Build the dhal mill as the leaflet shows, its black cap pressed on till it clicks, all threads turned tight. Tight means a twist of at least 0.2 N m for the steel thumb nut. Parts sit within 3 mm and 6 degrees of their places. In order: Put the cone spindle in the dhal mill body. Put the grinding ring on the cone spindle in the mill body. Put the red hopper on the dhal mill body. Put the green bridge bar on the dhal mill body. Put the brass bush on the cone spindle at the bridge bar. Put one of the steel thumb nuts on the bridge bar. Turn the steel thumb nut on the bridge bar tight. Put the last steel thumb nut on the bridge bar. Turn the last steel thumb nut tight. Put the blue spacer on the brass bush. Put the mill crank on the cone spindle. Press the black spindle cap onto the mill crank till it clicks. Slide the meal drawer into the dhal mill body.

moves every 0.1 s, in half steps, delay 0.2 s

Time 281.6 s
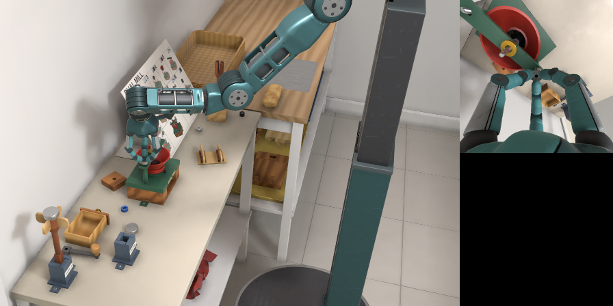C535 R450765613500600499502499400014t500485653i513508652m487507652e515704609

hold
R503492500
R504496502
hold
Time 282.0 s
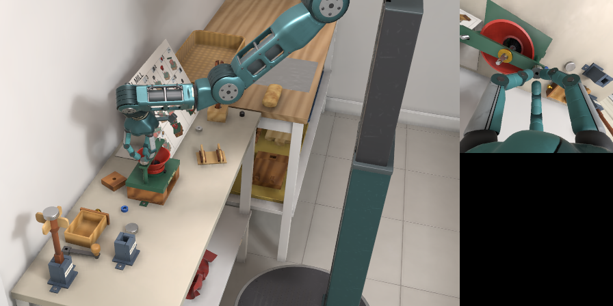C535 R450764613500600500470500404014t500485653i513508653m487508653e509699608

R499500501500490500500
R499502499499448499500
R501502499499404499500
R504500502500380500500
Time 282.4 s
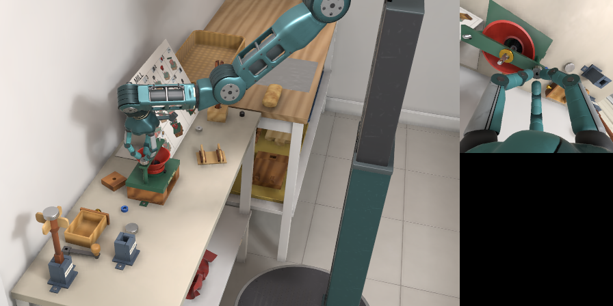C535 R450763613500600500476500403014t500485653i513508653m487508653e510699608

R504498502499376501500
R503500503499376501500
R501502501500376500500
R500508503501378501500
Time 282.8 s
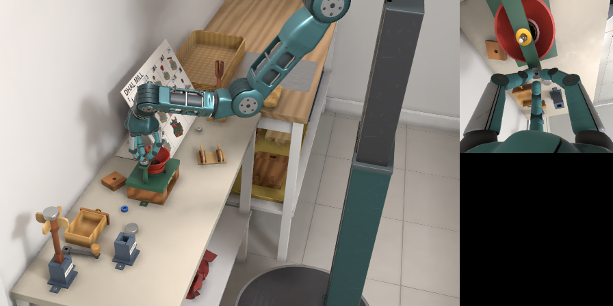C535 R450763613501600499547499412014t500485653i513508653m486508653e523710610

R499512501500388503500
R500516503500432503500
R501516501500484500500
R503514500500546497500
